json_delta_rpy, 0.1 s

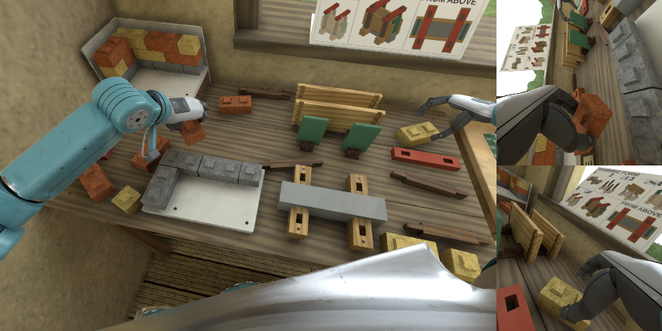R 447 -627 65, 20 28 -94, 97 5 23, 64, tips 15 7 124, 21 86 125, 4 86 125. L 563 45 116, 48 16 -86, -31 95 0, 46, tips 16 -16 124, 21 -78 125, 4 -78 125. Base. Camera 130 -16 548, 52 -12 -84, -23 -97 0

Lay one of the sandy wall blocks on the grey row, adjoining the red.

{"left": {"position": {"x": -8.1, "y": 6.6, "z": 4.1}, "rotation": {"roll": 0.0, "pitch": 0.0, "yaw": -4.0}, "grip": 0.33}}
